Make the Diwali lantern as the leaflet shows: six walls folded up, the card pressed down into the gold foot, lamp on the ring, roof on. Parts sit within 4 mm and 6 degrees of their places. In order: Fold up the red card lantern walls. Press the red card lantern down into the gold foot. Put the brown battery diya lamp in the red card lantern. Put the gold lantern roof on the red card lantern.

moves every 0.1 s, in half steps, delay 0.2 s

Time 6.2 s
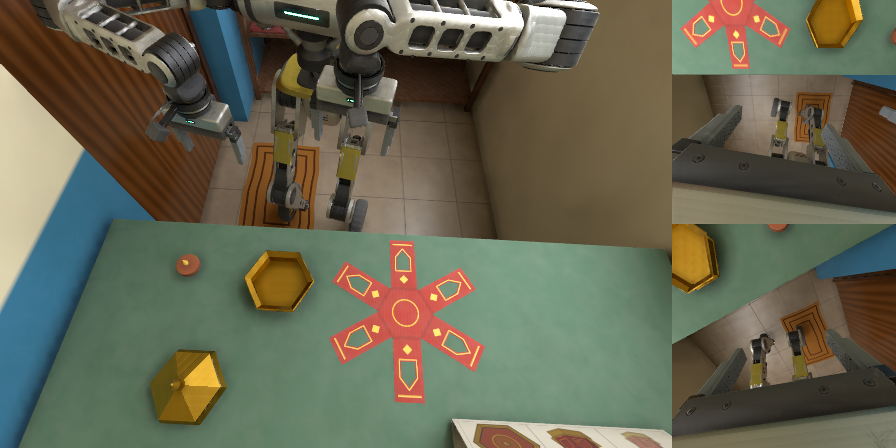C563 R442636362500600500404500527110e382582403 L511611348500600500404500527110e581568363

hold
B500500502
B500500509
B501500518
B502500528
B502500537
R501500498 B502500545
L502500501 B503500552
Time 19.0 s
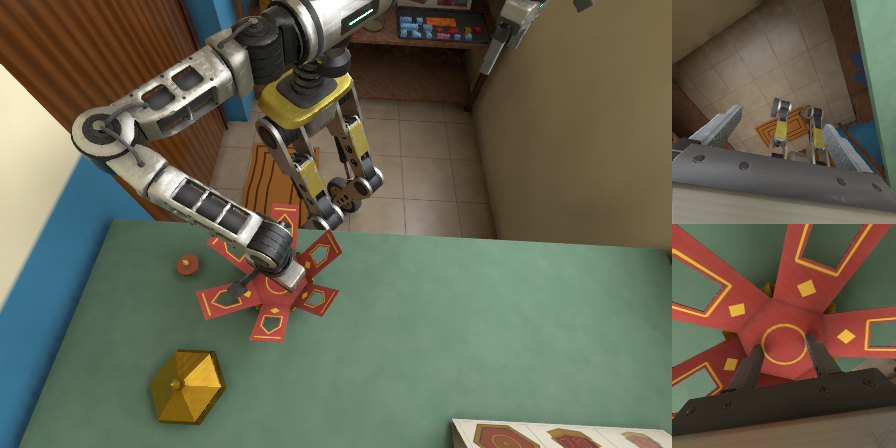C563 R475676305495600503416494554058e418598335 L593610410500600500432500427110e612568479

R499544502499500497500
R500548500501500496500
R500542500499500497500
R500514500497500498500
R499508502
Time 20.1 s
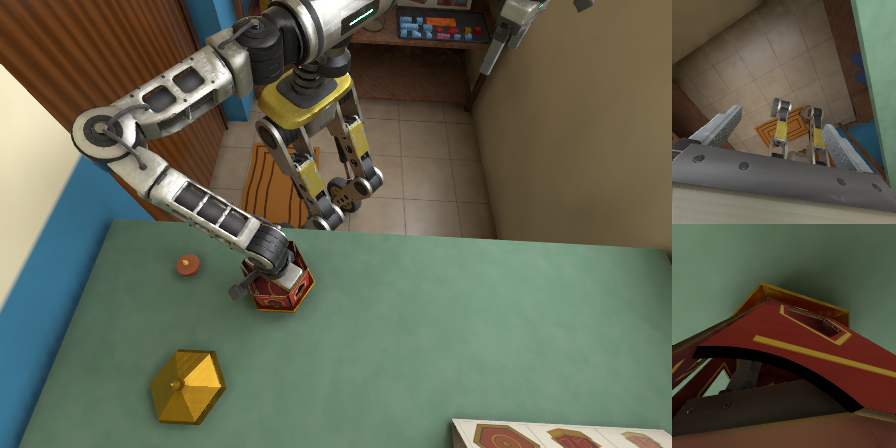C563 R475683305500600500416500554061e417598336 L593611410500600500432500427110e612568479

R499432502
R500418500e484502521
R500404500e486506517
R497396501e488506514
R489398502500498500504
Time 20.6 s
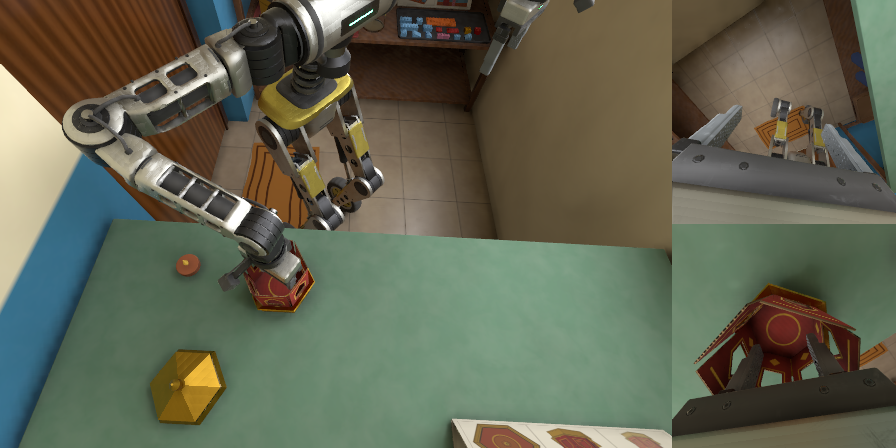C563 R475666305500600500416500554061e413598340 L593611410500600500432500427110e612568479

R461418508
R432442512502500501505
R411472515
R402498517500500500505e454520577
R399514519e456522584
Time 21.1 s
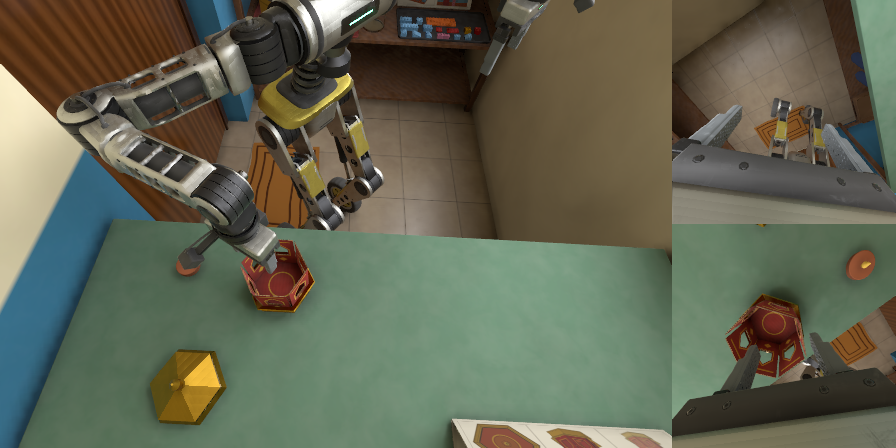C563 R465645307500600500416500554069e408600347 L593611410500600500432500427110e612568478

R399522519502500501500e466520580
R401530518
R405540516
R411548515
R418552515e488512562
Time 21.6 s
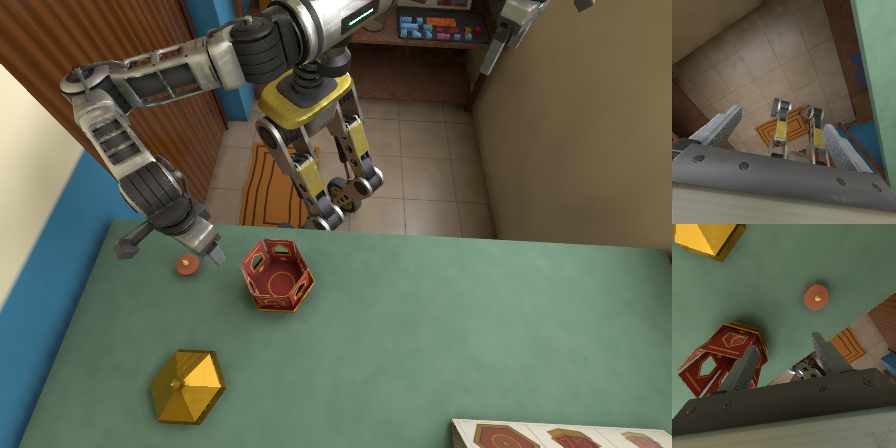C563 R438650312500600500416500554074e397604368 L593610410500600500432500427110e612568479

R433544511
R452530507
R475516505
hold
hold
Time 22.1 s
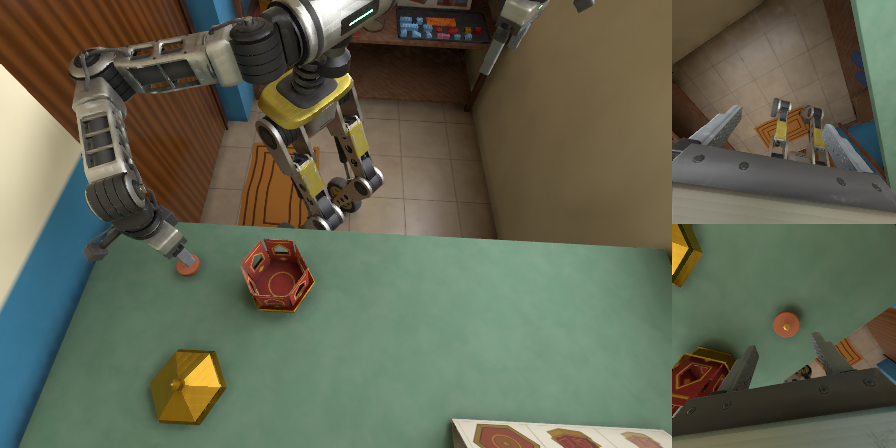C563 R421661315500600500416500554074e395606382 L593610410500600500432500427110e612568479

hold
R501518498
R500540500
R498562499e502516501
R498574499e503522499
R500566500
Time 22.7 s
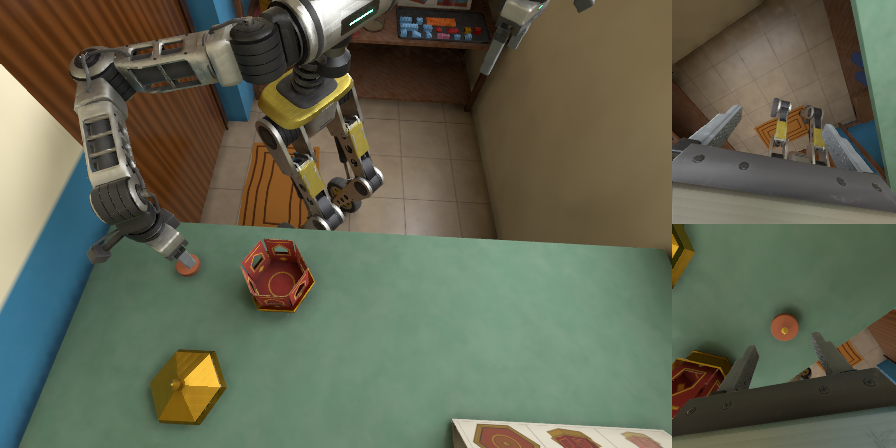C563 R420665315500600500416500554074e395606382 L593611410500600500432500427110e612568479

R500550500
R501536498
R498526499
R500514500
R500504500
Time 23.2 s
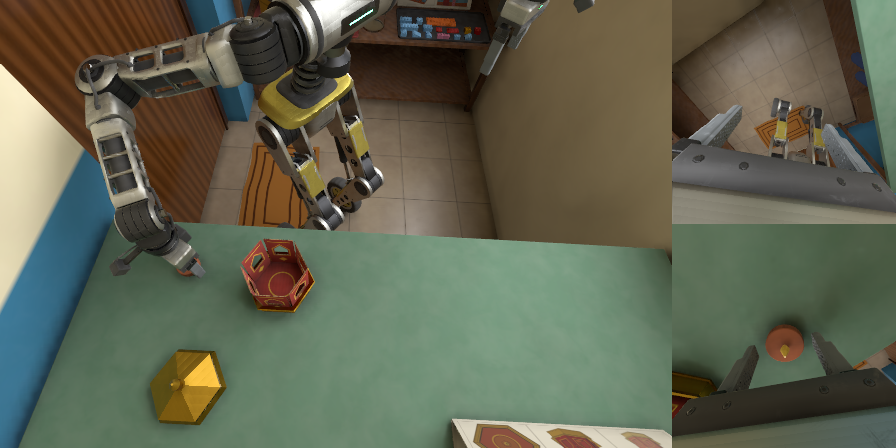C563 R420681315500600500416500554074e395610381 L593611410500600500432500427110e612568479

hold
hold
R499500502500500500460
R499500502500500500460
R500500500500500500460
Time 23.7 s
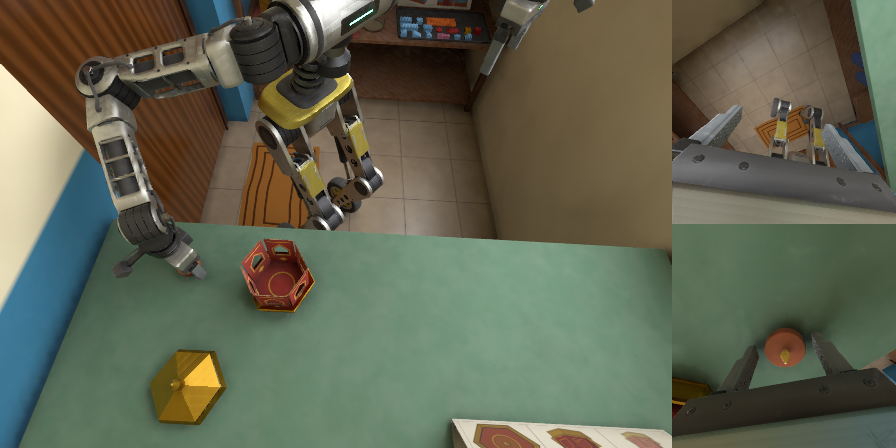C563 R420682315500600500416500554073e395610381 L593611410500600500432500427110e612568479

R500500500500500500490
R503496499500500500490
R506478499500500500490e499502504
R510454499e499500504
R516428498e497490505
R519408496e497482498
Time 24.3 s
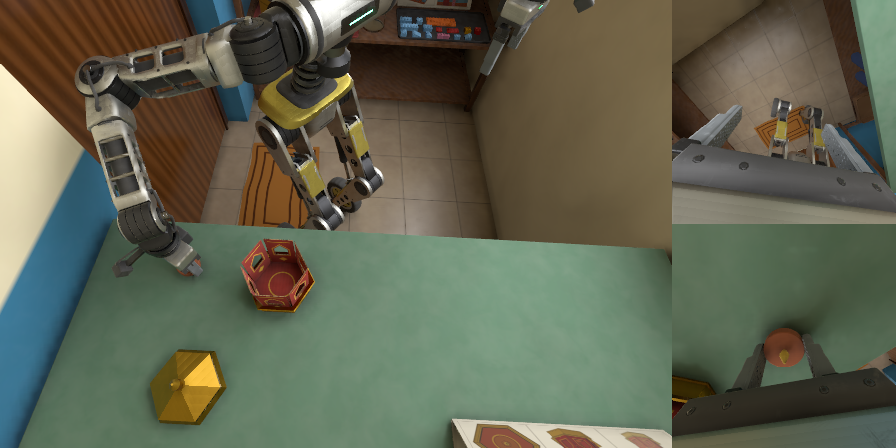C563 R421680315500600500416500554050e395610381 L593611410500600500432500427110e612568479

R527398496e499480487
R535398494e500482478
R552408491e504482462
R569424486e508466445
R589450482e514466432
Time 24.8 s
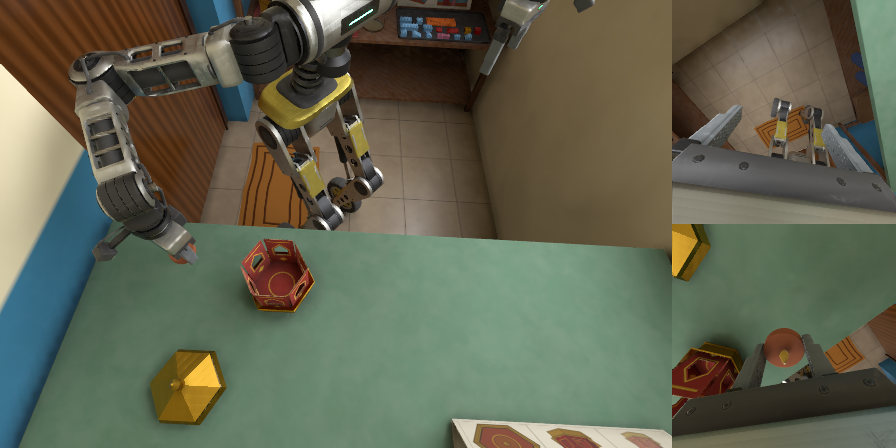C563 R427657314500600500416500554050e395606379 L593611410500600500432500427110e612568478

R601474481e524478420
R607490480e528488418
R606500482e539494416
R606502482
R601502481
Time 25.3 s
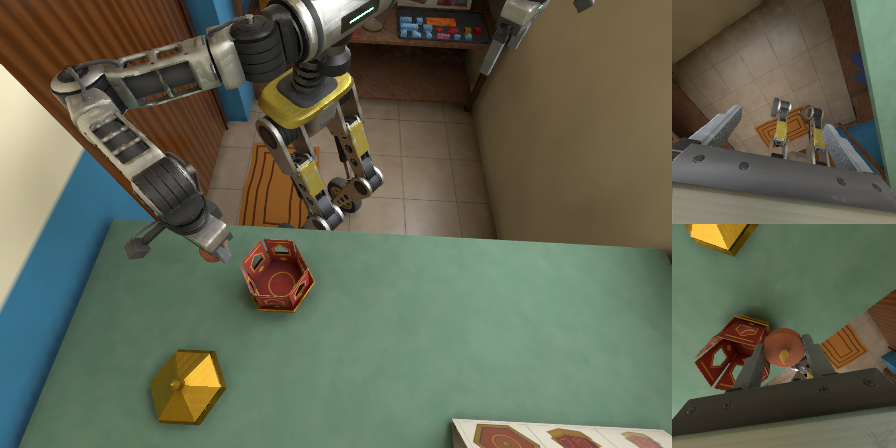C563 R450645310499600500416499554050e400599360 L593611410500600500432500426110e612568479

R584506486
R560502489
R532500495
hold
hold
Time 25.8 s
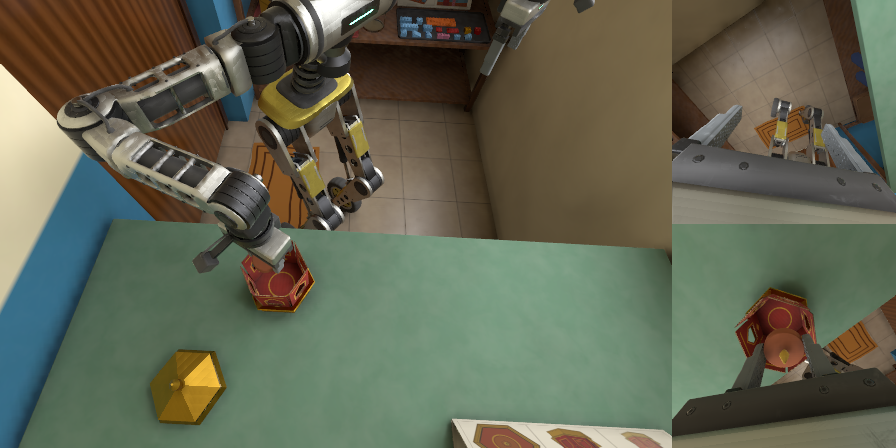C563 R474646305499600500416499554050e412597342 L593611410500600500432500427110e612568479

hold
hold
R501520498
R501544498
R501570498
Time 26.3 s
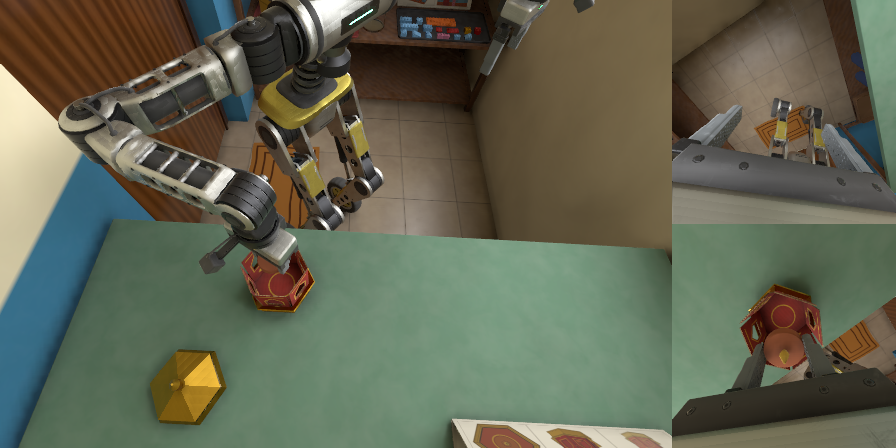C563 R475646305500600500416500554050e412597341 L593611410500600500432500427110e612568479

R501588498498500499500
R501590498
R501580498
R500560500
R500544500
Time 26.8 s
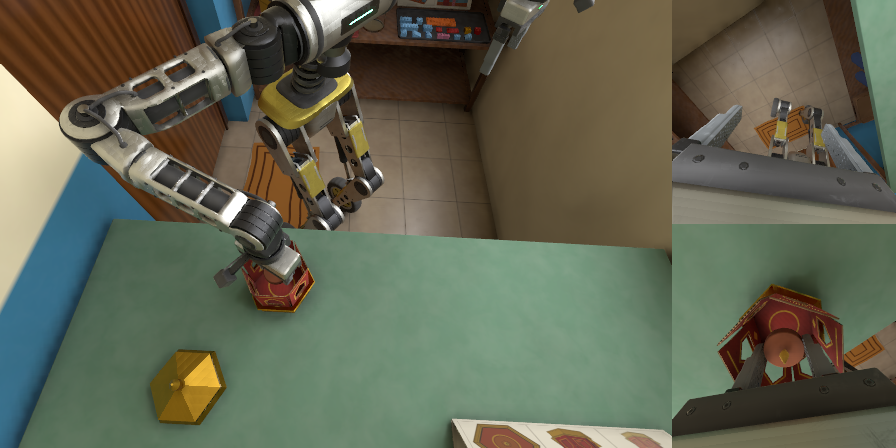C563 R475664305500600500416500554050e413597340 L593611410500600500432500427110e612568479

R500534500
R500534500
R500532500
R500530500
R500518500
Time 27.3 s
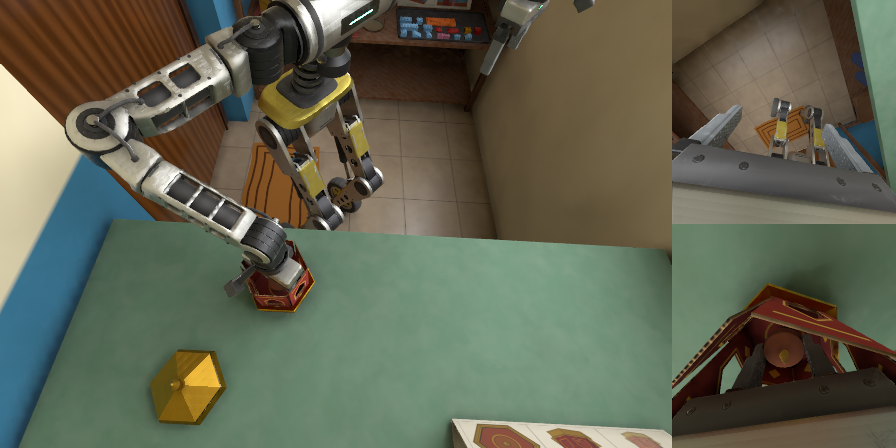C563 R475677305500600500416500554050e416597337 L593611410500600500432500427110e612568479

hold
R500500500
hold
R500500500500500500513
hold
hold
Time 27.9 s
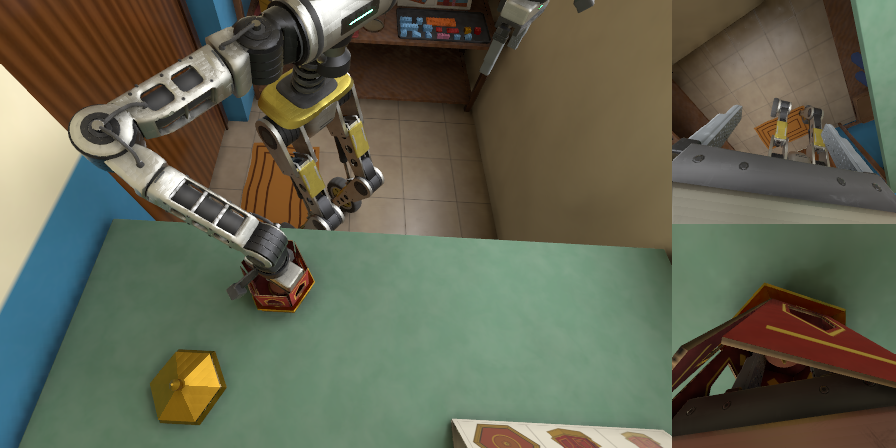C563 R475681305500600500416500554050e417597336 L593611410500600500432500427110e612568479

hold
R500498500
R500484500
R500468500
R500454500
R500446500e487502513
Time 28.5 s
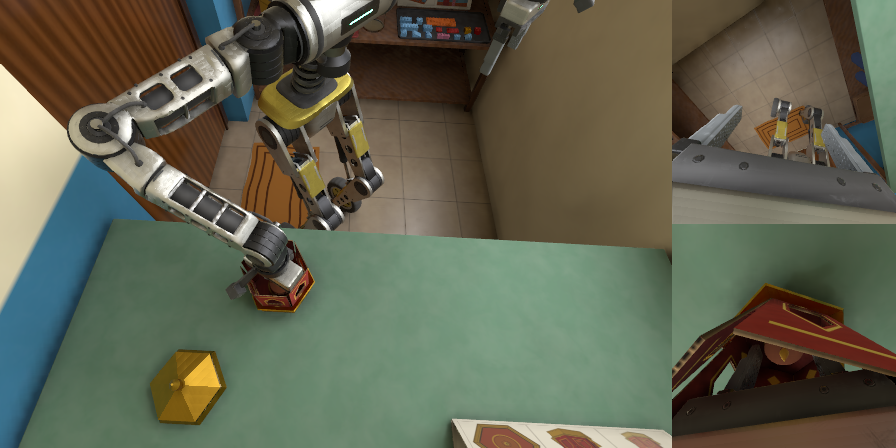C563 R475679305500600500416500554063e416597337 L593611410500600500432500427110e612568479

R500430500e486502514
R500416500e487502513
R500410500e493500510
R499414502e498500506
R500430500
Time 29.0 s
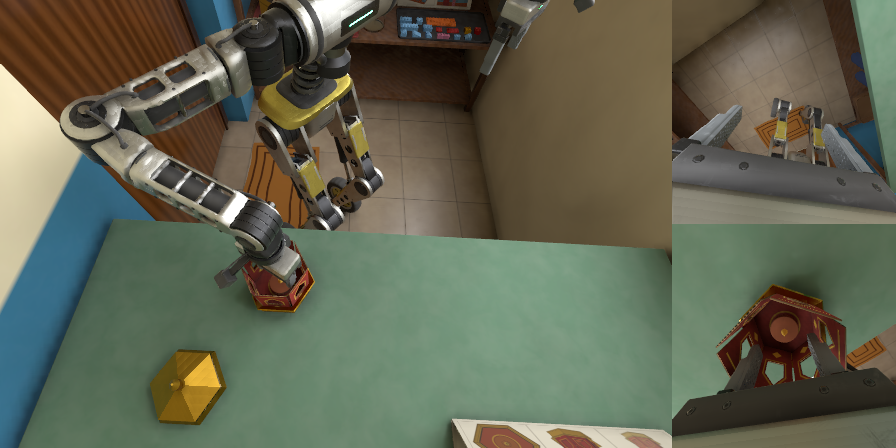C563 R475661305500600499416501554063e413597340 L593610410500600500432500427110e612568478

R500452500
R500476500
hold
hold
hold
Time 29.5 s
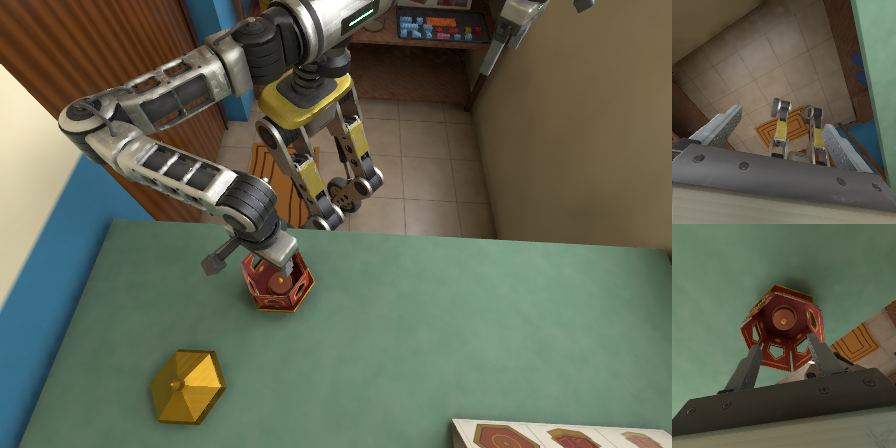C563 R475647305500600500416500554063e412597341 L593611410500600500432500427110e612568478

R487500484497496501497
R470500466494490501491
R453500445491484503500
R441500430488480504494
R432500421487478506500e492504512
R431500420485476504497e493504510
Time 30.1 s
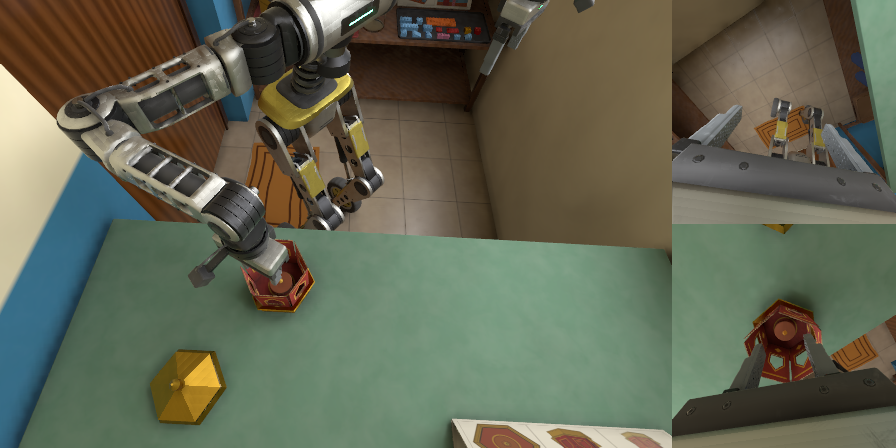C563 R469647298499600496412501548054e411597342 L593611410500600500432500427110e612568479

R432504419485476504500e497502508
R432508419485476504500e499500504
R432514419485476504500e503502499
R433516420485476504500e503500495
R435518421485476504500e510502492
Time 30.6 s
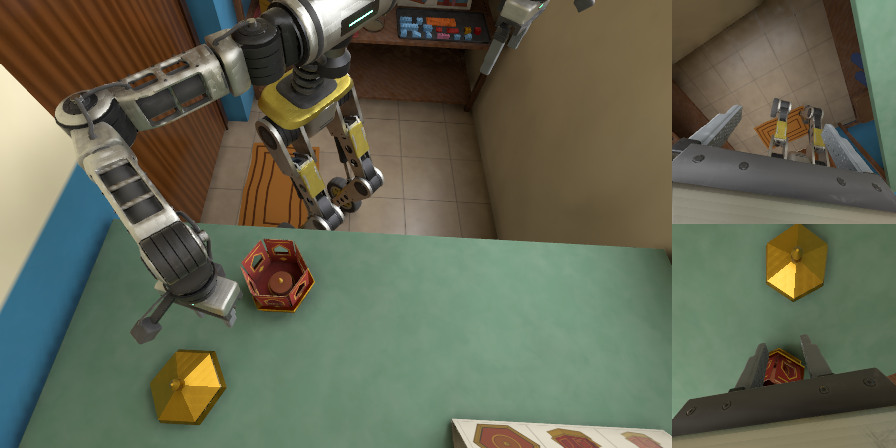C563 R451648277497599483404502528045e410597344 L593610410500600500432500427110e612568479

R439520426487476506500
R452516439488482504500
R464512457491488503500
R482504476494492501500
hold
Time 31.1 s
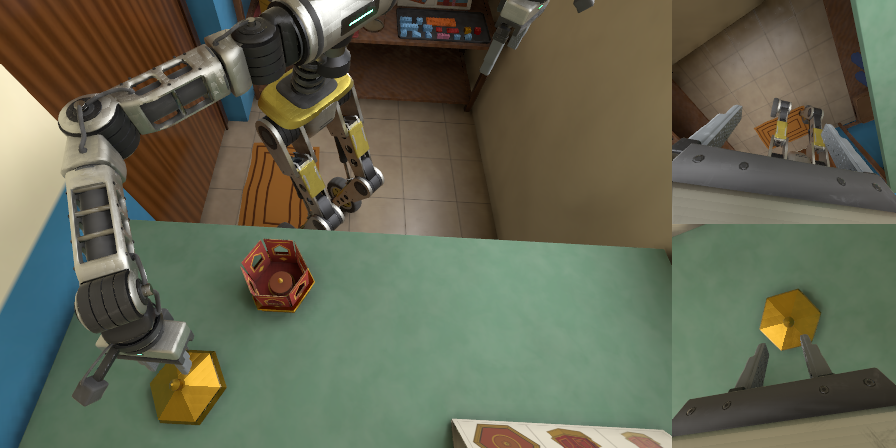C563 R434652258498596472400501508045e412598342 L593611410500600500432500427110e612568479

hold
R500500500
R500504500
R499518497
R502534494
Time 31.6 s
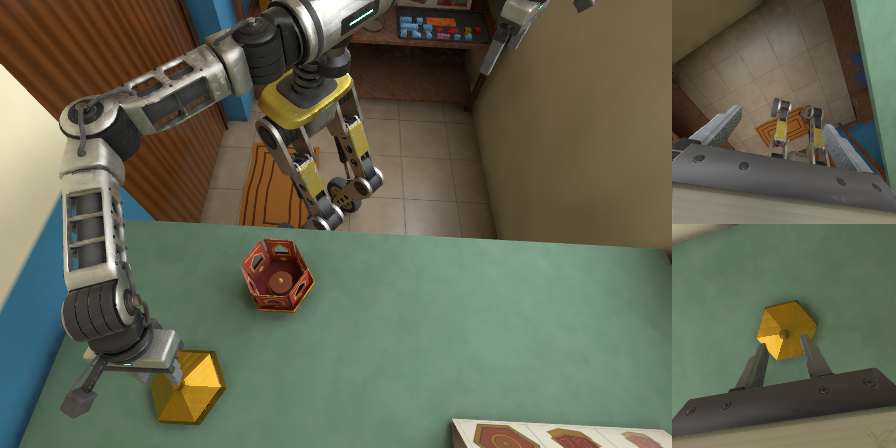C563 R432653255499595469400500504045e412598341 L593611410500600500432500427110e612568479

R502552489
R501564488
R499556490
R500542493
R500530493
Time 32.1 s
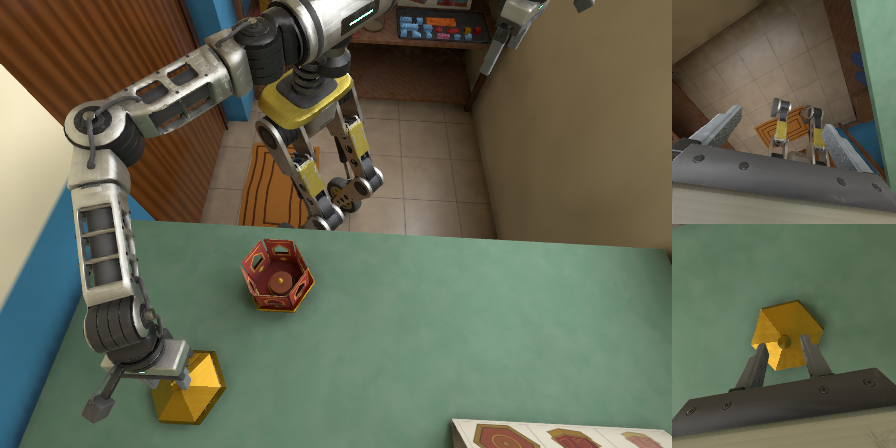C563 R432665253499595470400500504045e415598338 L593611410500600500432500427110e612568479

R501522496
R499512497
hold
R500500500
hold
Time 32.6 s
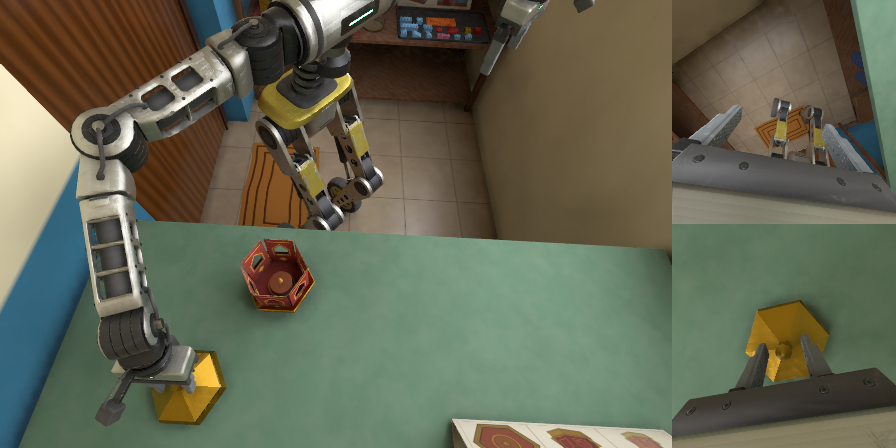C563 R432671251499595469400500504045e418598336 L593611410500600500432500427110e612568479

R500500500500500500460
R500500500500500500460
R500500500500500500460
R500500500500500500481
R500496500
R504478505
R508454510
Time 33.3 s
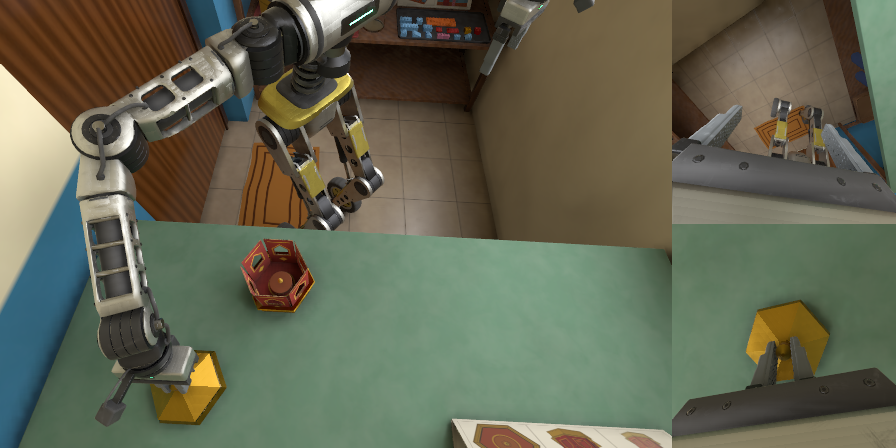C563 R432671251499595469400500504019e418598336 L593611410500600500432500427110e612568479

R512426515
R516406520
R519396522e483502522
R523396527e487504516
R533406541e487504516
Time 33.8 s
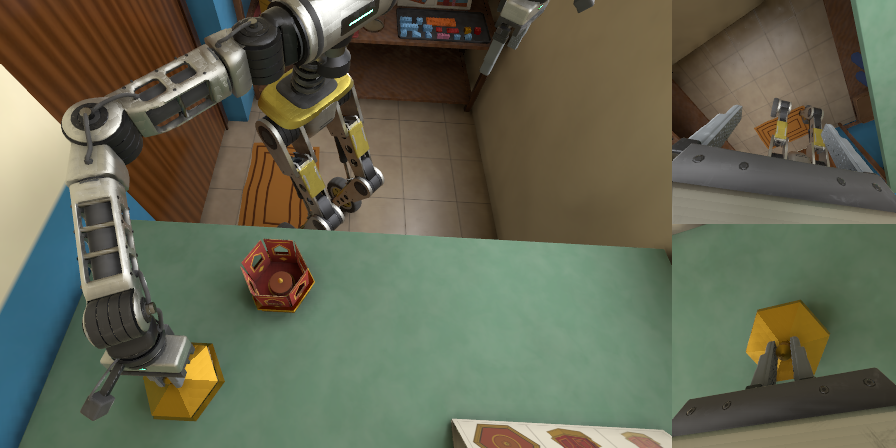C563 R434657254499595469400500504019e413597340 L593611410500600500432500427110e612568478

R543420555e486502517
R556446568e485504519
R563470578e485504519
R569490584500500500500e485502519
R572500586e491504513
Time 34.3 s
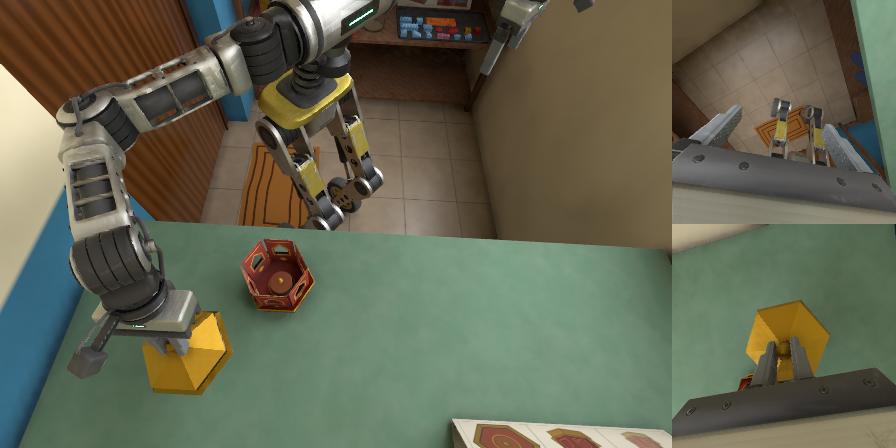C563 R444634266499595469400500504019e409598344 L593610410500600500432500427110e612568478

R572506586
R572506586
R571506588
R569506584
R556506568
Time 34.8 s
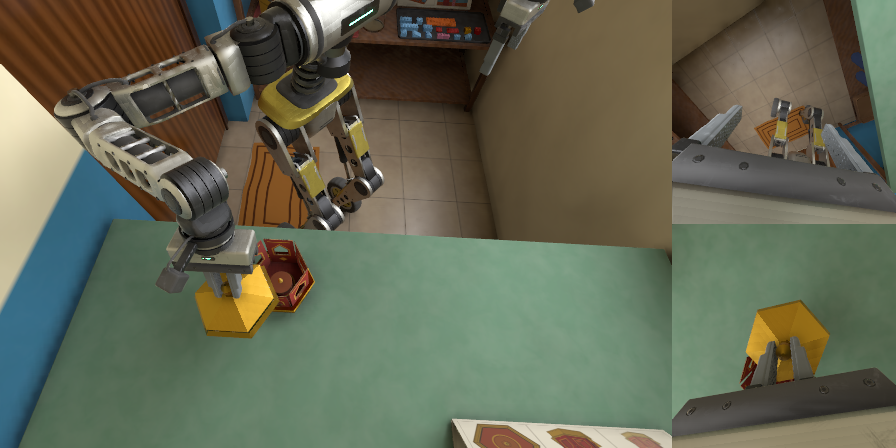C563 R463633288498595468400500505019e407599348 L593611410500600500432500427110e612568478

R541504551
R523502527
R508502510
hold
R500500500
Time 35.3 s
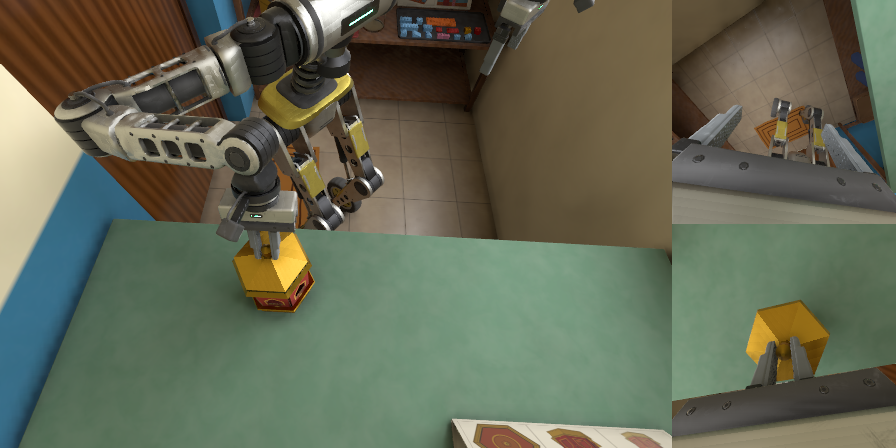C563 R475634304499595468400500504019e409597344 L593611410500600500432500427110e612568478

R500502500
R501516498
R501530498
R500532500e498506506
R500526500
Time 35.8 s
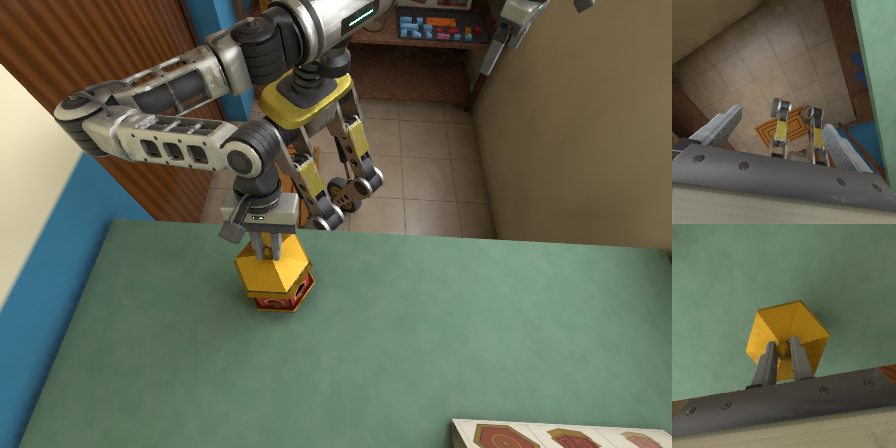C563 R475637304499595469400500504019e409597345 L593611410500600500432500427110e612568479

R499518497
R501514496
R504510498
R507512504
R502512508
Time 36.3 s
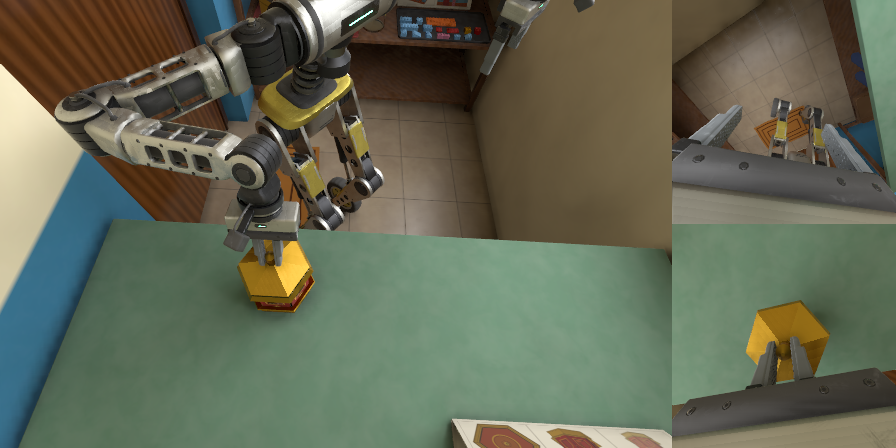C563 R476642303499595468400500504019e409598345 L593610410500600500432500427110e612568478

R496514509
R491508503
R491504496
R499504494
R507504497
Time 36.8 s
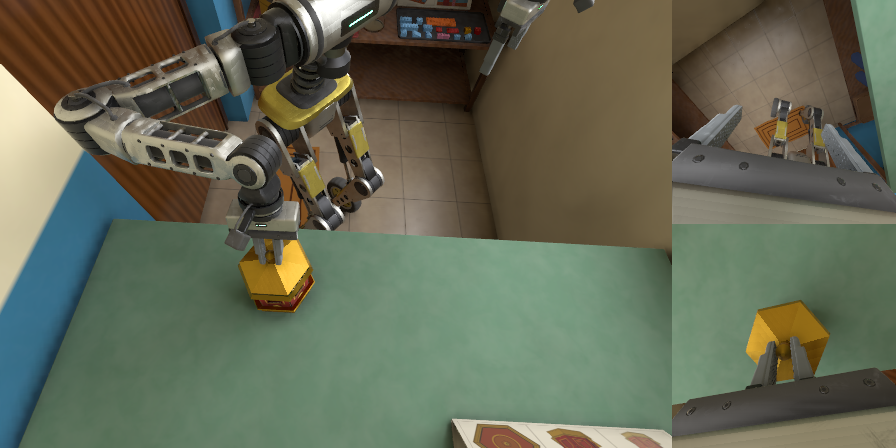C563 R475643305499595469400500504019e408598346 L593611410500600500432500427110e612568478

hold
hold
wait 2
R502502501502500501526
hold
hold
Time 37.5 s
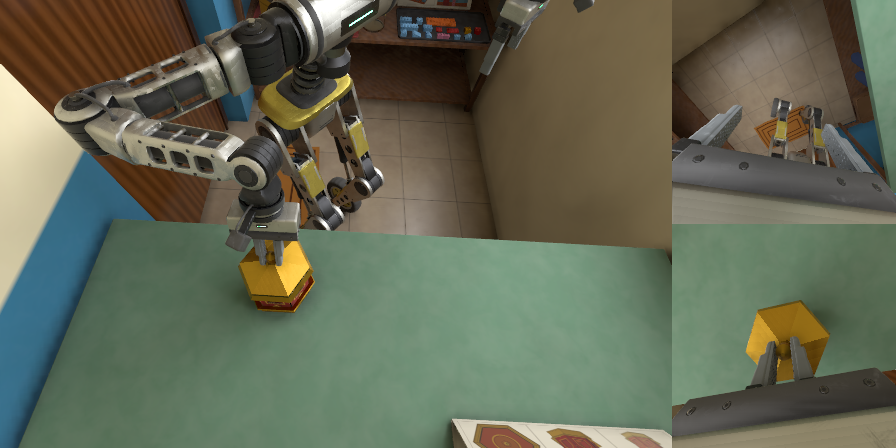C563 R475643304499595469400500504019e409598346 L593611410500600500432500427110e612568478

hold
R500496500500500500503
R501482503
R500466507498500499505
R500446514
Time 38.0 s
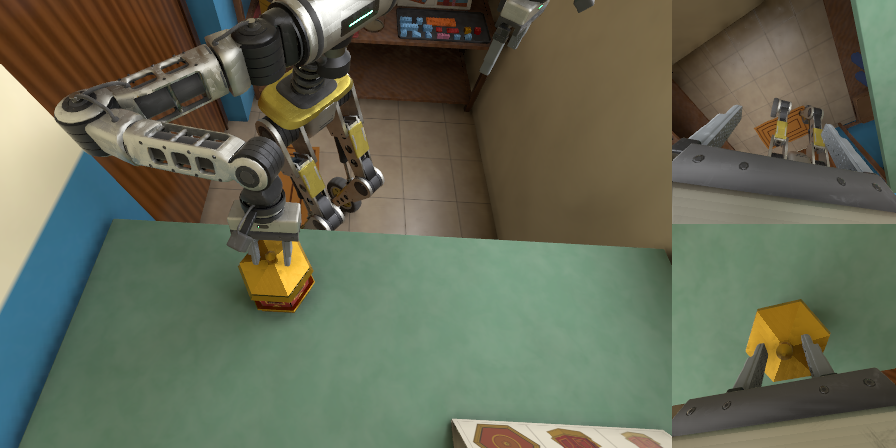C563 R476644304498595469400500504048e409598345 L593611410500600500432500427110e612568478

R501428517500500500505
R501420520
R499424519
R500438514
R501456510
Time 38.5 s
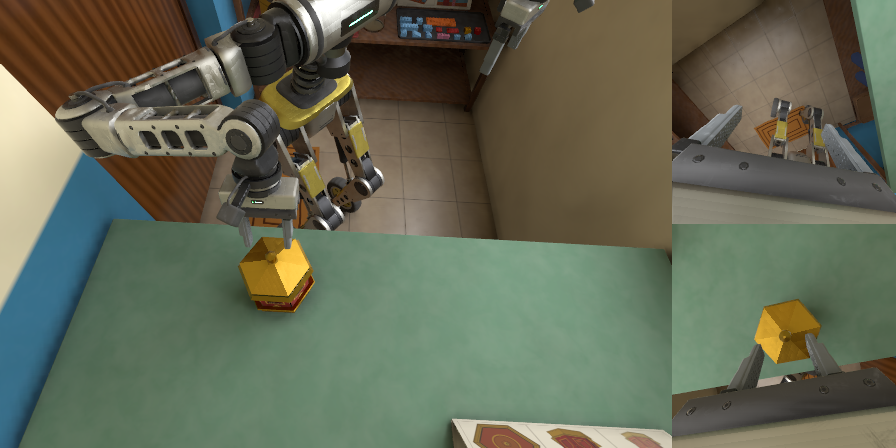C563 R476628308499595469400500504058e410598344 L593611410500600500432500427110e612568478

R501478506
R502494501500500500503
hold
hold
hold
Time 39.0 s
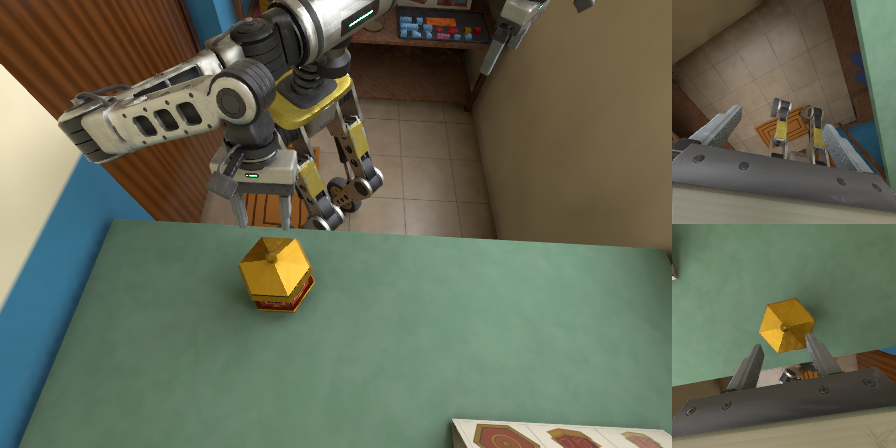C563 R476618310499595469400500504061e413597341 L593611410500600500432500427110e612568478

hold
hold
hold
hold
hold
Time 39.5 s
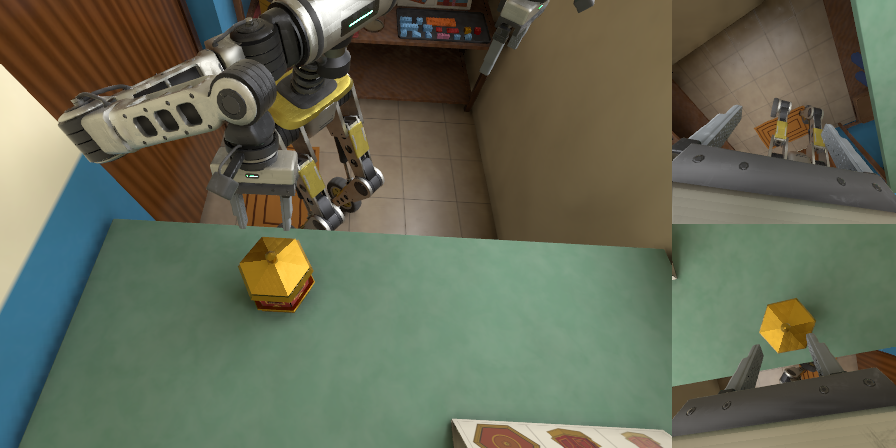C563 R476618310499595469400500504061e413597341 L593611410500600500432500427110e612568478

hold
hold
hold
hold
hold
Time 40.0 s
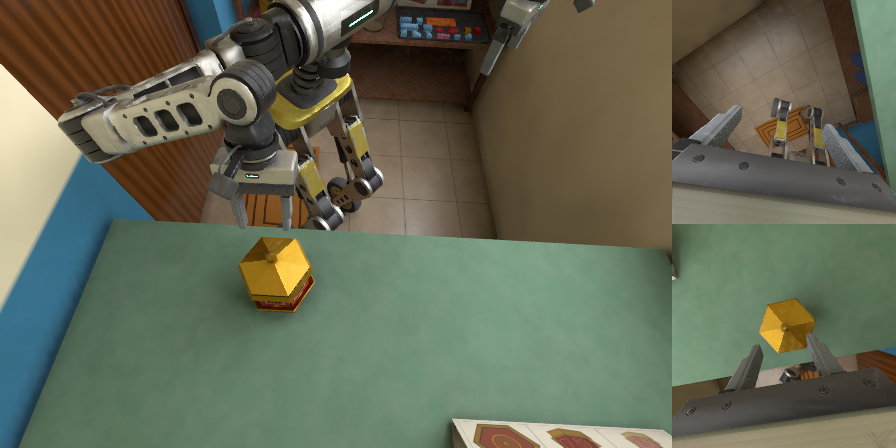C563 R476618310499595469400500504061e413597341 L593611410500600500432500427110e612568478

done
